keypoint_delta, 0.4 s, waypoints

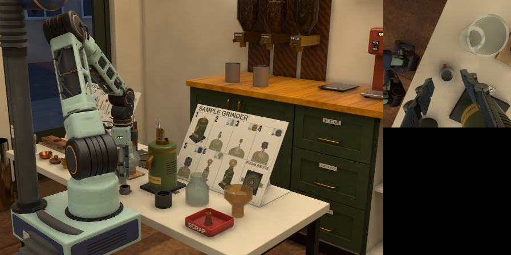R -236 587 1545, 0 100 0, 4 0 100, 58. Base. Camera 656, 0 26 97, 100 0 0

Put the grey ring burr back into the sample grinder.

R501530499499501501499501501 B500500500
